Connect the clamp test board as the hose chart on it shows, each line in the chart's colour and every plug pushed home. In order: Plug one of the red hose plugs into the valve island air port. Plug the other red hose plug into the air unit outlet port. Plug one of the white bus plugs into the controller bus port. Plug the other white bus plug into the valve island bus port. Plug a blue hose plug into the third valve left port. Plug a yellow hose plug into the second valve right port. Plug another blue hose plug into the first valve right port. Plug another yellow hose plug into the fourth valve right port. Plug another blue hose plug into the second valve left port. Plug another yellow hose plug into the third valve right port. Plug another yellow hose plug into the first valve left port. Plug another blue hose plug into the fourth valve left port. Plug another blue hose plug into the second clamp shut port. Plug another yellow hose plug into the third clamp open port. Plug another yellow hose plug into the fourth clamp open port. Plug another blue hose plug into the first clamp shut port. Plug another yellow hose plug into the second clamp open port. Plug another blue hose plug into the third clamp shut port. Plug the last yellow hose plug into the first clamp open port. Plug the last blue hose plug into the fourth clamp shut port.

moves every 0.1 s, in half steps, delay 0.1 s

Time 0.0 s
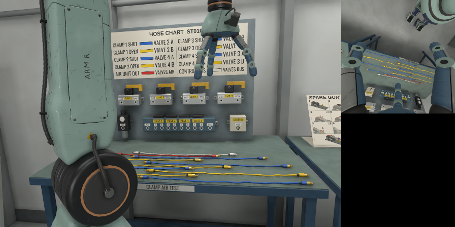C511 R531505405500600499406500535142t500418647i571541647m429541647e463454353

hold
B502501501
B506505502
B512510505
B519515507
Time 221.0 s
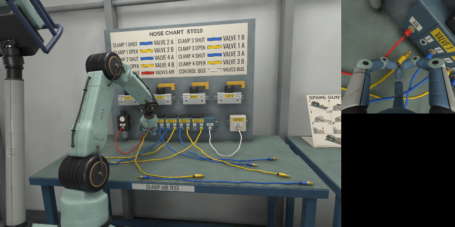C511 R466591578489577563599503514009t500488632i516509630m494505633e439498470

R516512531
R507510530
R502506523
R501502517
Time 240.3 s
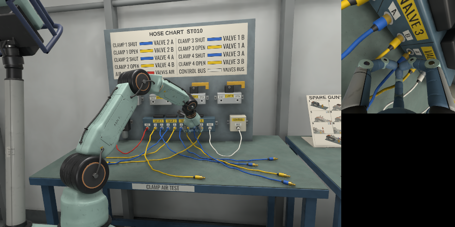C511 R530593581517578561594469515005t500489633i510506628m494506634e463514483

R500498514506500499500i501501502
R499500516511500497500i500500501
R500502514t500505497m507493494
R503502518t500506497i499500500m508493493
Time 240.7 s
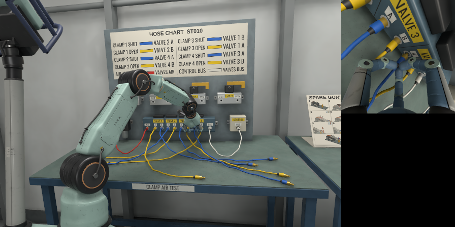C511 R530592582517575564593467513005t500489632i510506629m493506634e463515484

R502504520i498499500m509493493
R502504520t500507496i498499499m510492492
R502506520
R500502519t500508496i498499499m511492491
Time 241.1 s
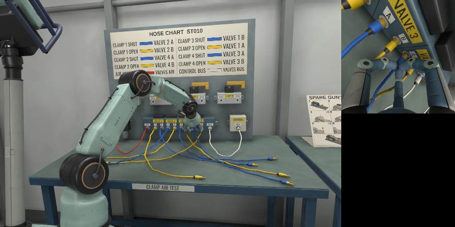C511 R530592583517575564593467513004t500489632i509505628m493506634e464515484

R499500521t500509496i497499499m512491491
hold
R500504514t500509495i496498498m513490489
R502506520t500510494i496498497m514489488
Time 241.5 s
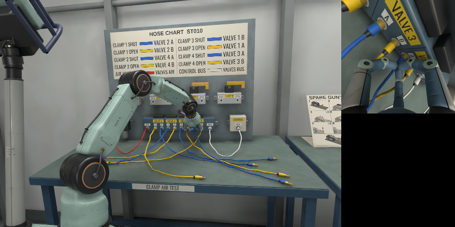C511 R530592584517575564593467513003t500489632i508504628m493506634e464516484

R502506523
R502506527t500511494i495498497m515489488
R502506532
R501504506
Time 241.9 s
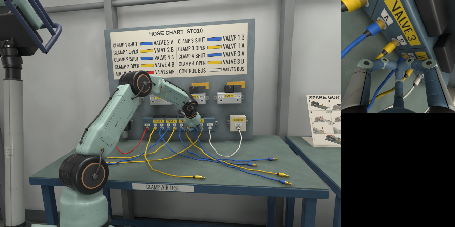C511 R530592584517575564594467513002t500489632i507503627m493506633e464516485

hold
R500506507
hold
Rt500511493m515488487
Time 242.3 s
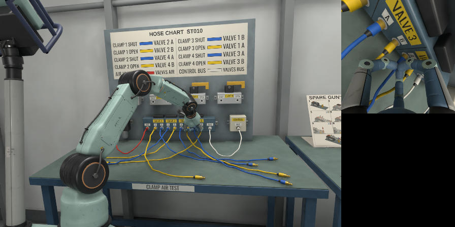C511 R530592584517575564593467513001t500490632i507503628m494507634e464515484

hold
R500504507
R499504502
R498504496
R499502494
R500500493i494497496m516487486
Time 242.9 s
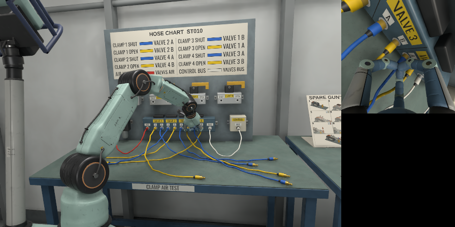C511 R530592583517574564593467513001t500491632i507503628m494508634e463515484

R500500493
hold
hold
R499502497t500511492m516487485
Rt500508494i495498497m512489488
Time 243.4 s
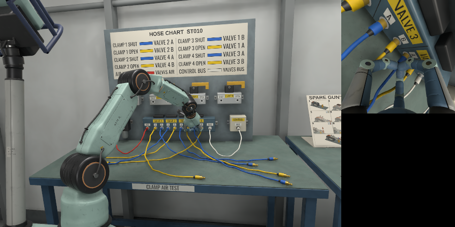C511 R530592583517574564593467513001t500492633i507503628m495508634e463514483

Rt500500497i501502501m502495494
R500500493t500492499i507505503m493501497
R499500487t500490500i508506504m490502498
R498498485t500493501i505504503m491501500
R496492483t500490502i505503502m488503501
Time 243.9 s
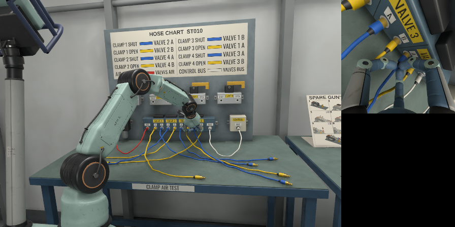C511 R530592582517574564593467513009t500487631i512507631m491508631e463514483

R497486482t500491501m490502501
R495470474t500492501m491502501
R494456464t500495501i502501500m497501501
R495456459500502500500t500501500m502500500
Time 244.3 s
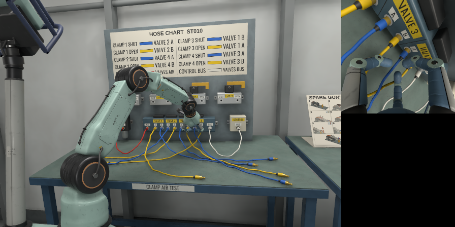C511 R529589578517574565593467513027t500477633i516509633m479510632e461510480

R496462457500506500500t500504500m504500500
R501462446499516502500
R505462432500526504500
R517474428499534506500
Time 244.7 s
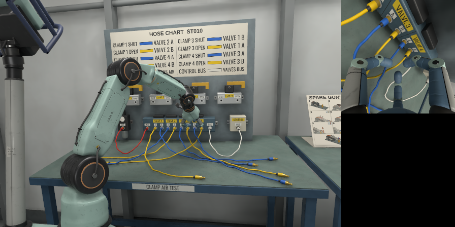C511 R528579567521574564594467507025t500479633i517510633m482511633e455503472

R532488430497536505500
R540502436497536505500
R544508438498538503500
R545510439498538503500
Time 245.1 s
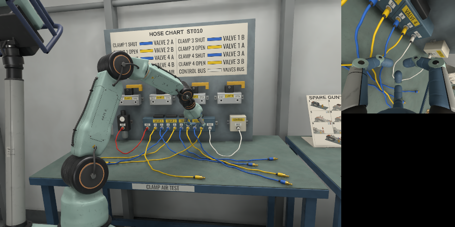C511 R534576551534576556594471482025t500480633i517510633m482510633e450498465

R546512437497538505500
R546512437497538505500
R546512437498538503500
R546510437498536503500
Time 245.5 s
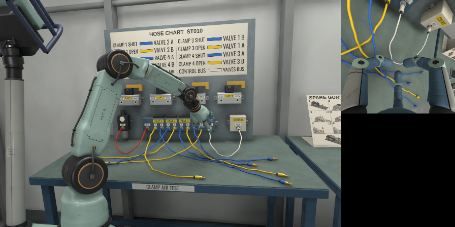C511 R544579537545578543586474457025t500480633i517510633m482510633e450497463

R548512438497538505500
R548512438497538505500
R548512438498538503500
R546510437498538503500
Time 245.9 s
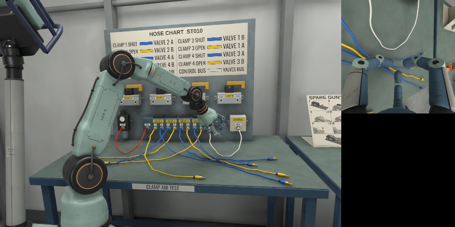C511 R554581523553580528572476435025t500480633i517510633m482510633e453498463

R546510437498538503500
R548512438498538503500
R548512438497538505500
R547512440497536505500
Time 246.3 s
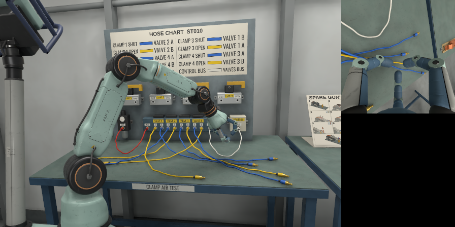C511 R564583508556582512551477417025t500480633i517510633m482510633e458500463

R548510438498536503500
R548510438498538503500
R548512438498538503500
R548512438498538503500
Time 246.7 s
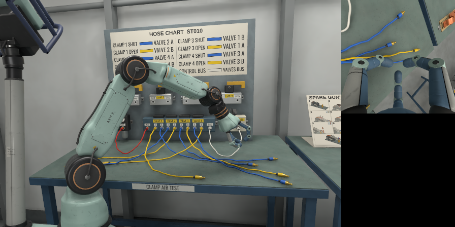C511 R574586493554584495527478406025t500480633i517510633m482510633e466504464

R548510438497536505500
R549510436497536505500
R551514437498536503500
R551518437496536502500
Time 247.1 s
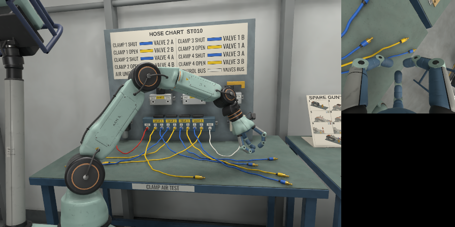C511 R585588479547586480501477403025t500480633i517510633m482510633e477510464

R549524436496532502500
R543546447499520502500
R533568459500510500500
R521568478
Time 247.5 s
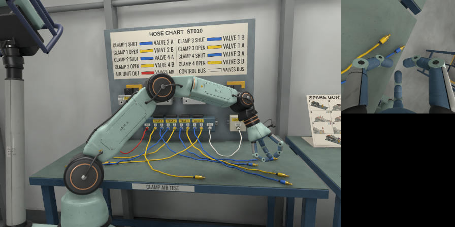C511 R595595465539587469479475405025t500480633i517510633m482510633e489520462

R511556490
R505536496
R501520498
R500510500
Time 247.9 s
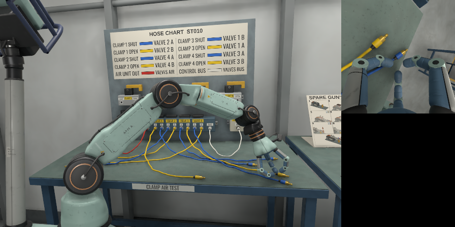C511 R598607462539586468478475406025t500480633i517510633m482510633e494525462

hold
R500502500
hold
hold
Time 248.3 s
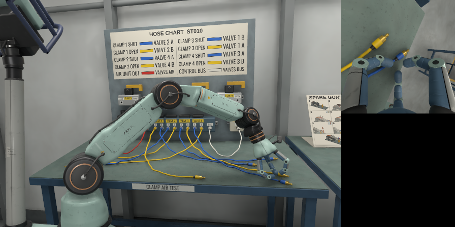C511 R598608462539586468478475406025t500480633i517510633m482510633e494526462

hold
R501502498
R504506498500502500500
R506510499500504500500
R506510499499504502500
R505508496500504500500
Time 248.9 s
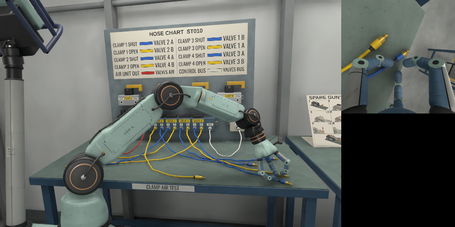C511 R598609461538586467477475406025t500480633i517510633m482510633e495527462

R505508496500504500500
R505510496500504500500
R507512497500504500500
R507510497500504500500
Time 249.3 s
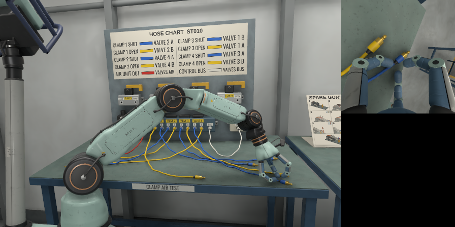C511 R599612460537586466474475407025t500480633i517510633m482510633e497529462

R503508499
R500508500
R500508500
R500508500
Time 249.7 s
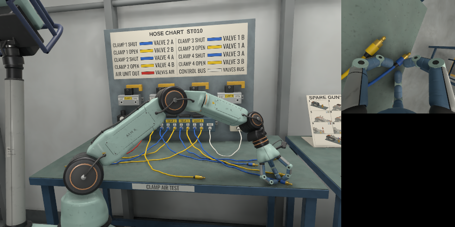C511 R600613460536587465472475407025t500480633i517510633m482510633e498531462

R500508500
R500500500m500499500
hold
hold
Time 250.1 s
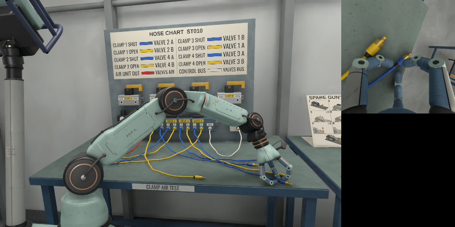C511 R600614460536587466472475407024t500480633i518510632m483510632e498531462

hold
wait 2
R499506497t500505500i496498500m504498500
R499510497
R500512500
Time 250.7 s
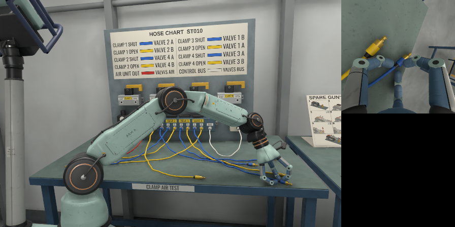C511 R600614460537586466472475407021t500482633i517510632m484509632e498531462

R500514500t500504500i496498500m504498500
R500516500t500504500m504498500
R498518499t500504500i500500501m504498500
Rt500499500m504497500
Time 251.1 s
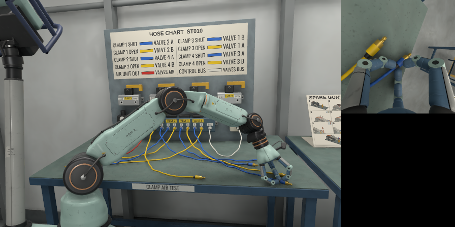C511 R600614460537586465472475407015t500487633i517510632m489507632e498531462

Ri500500501m504497500
Ri501500501m504497500
R499514497t500501500i500500501m500499500
R500504500t500503499i496498499m504498497
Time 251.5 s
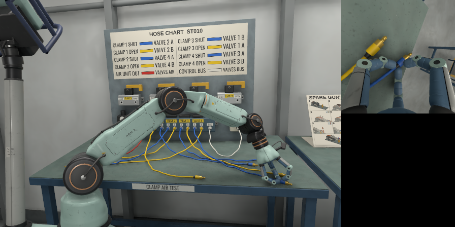C511 R600614460537586466472475407013t500486632i519511631m492505633e498531462

R500492500t500504498
R498476499i495497498m505497496
R496460502i497498499m504497497
R494450506
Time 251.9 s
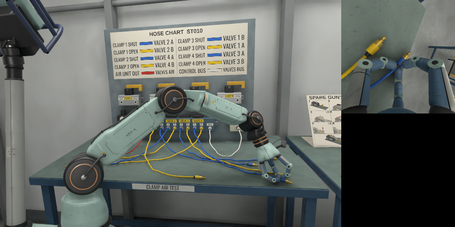C511 R600611460537586465472475407010t500488632i515509630m492505632e497530462

R493450507
R494468506
Rt500503499
hold
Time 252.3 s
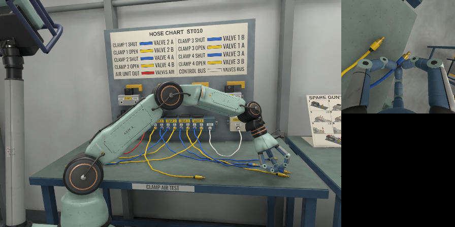C511 R599603461537586466472475407009t500488632i514508630m492505632e495526461

hold
Rt500503498m505496497
R495492504i499499500
R487478518
R474458534t500504498
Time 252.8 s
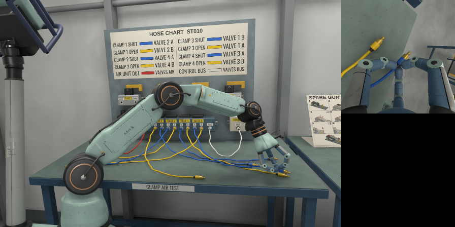C511 R598602462536586465472475407009t500488632i514508630m493506633e494526462

R462440549
R454428559i499500500m505496496
R452424562
R453424560
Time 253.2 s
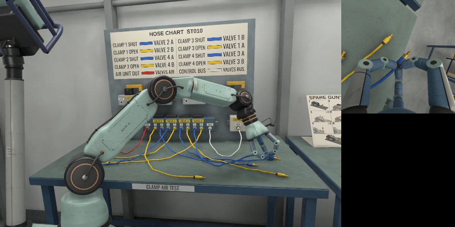C511 R591590472537586466472475407008t500489633i514507630m493506633e487520465

R450428561501496503500
R449432560500486500500
R445436555501476498500
R437442555501468498500
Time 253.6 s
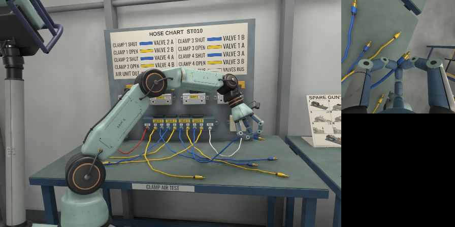C511 R581574485539586467477475406008t500489633i513508630m493506633e478514468

R431450554502464497500
R426460551502464497500
R418466548501464498500
R415474546501464498500
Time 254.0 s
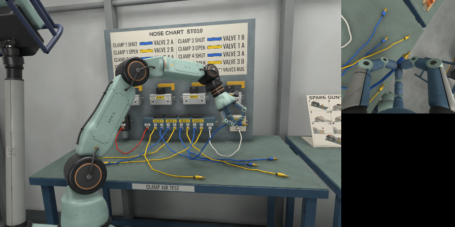C511 R566563498548585480501476403008t500489633i513507630m493506633e462503466

R413480545502462497500
R411484544502462497500
R410488543501462498500
R409490540501464498500
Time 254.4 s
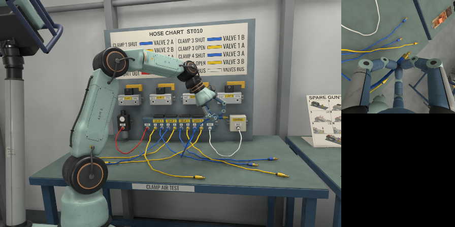C511 R548558509554584495528476407008t500489633i513507630m493506633e445495460

R411490541501464498500
R411488541501464498500
R411488541503462499500
R408488542504462498500
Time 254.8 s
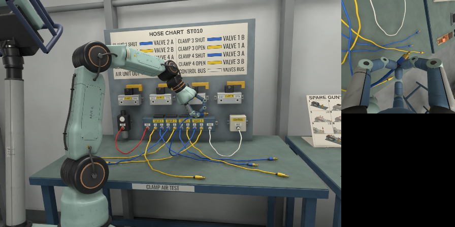C511 R528556519556582510552475418008t500489633i513507630m493506633e432491452

R411490541502464497500
R412490542501462498500
R412488542501462498500
R412488542501462498500
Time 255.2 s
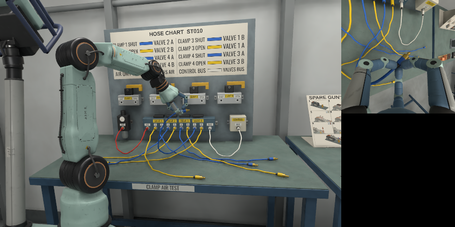C511 R508554529553581527572474436008t500489633i513507630m493506633e425489443

R412490547501462498500
R416492551501462498500
R424492558503462499500
R432492568503462499500t500504498i498499500m506495496
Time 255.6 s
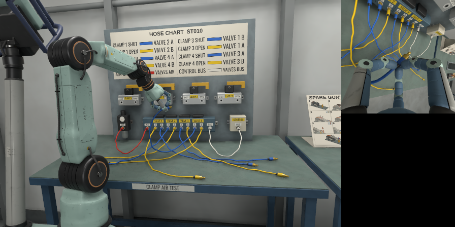C511 R489551540545579541587472459008t500489633i513507630m493506633e423488437

R438494577501462498500t500505497i498499499m507495495
R448498583502462497500i497498499
R457500588502462497500t500506496i496498498m508494493
R463502590502462497500t500507496m509493493
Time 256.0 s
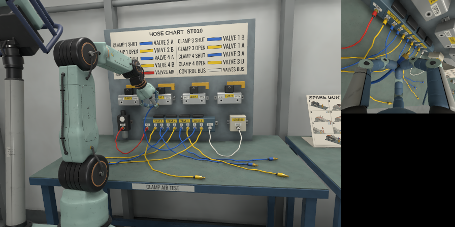C511 R475550556533578553594470485007t500489633i512507630m493506633e426488442

R466502592503464499500t500508495i496498498m510492492
R476502584503470499500i496498498
R488506565503480499500t500508495i497498499m511491491
R496508547503490499500t500509494i496498498m512490490
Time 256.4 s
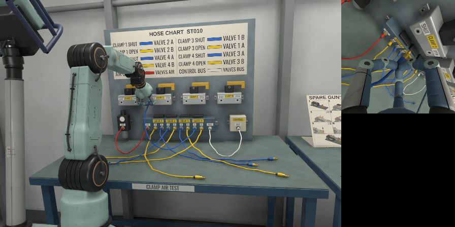C511 R468550576520577561594468509003t500490633i509505628m494507633e431491455

R503508537m513490489
R505506529i498499499m511491491
R503506521t500508495
R501504513
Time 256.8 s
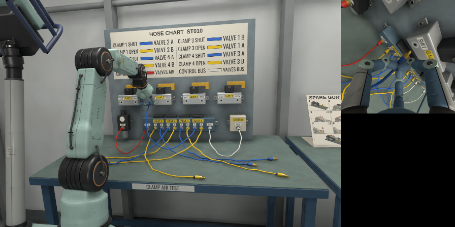C511 R468552584518576562594468513002t500491633i508504627m494507633e433494463

R500502507m511490491
R501500503
hold
hold
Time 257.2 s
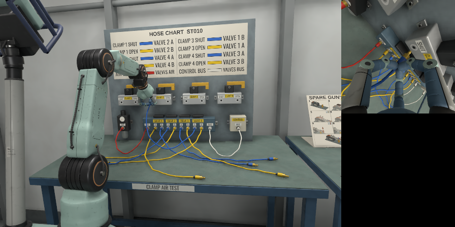C511 R468553586518576562594468513002t500491633i508504628m494507634e433495465

hold
R501500506494500501500
R504498509487500501500
R506500513485498502500
R504500512486498503500
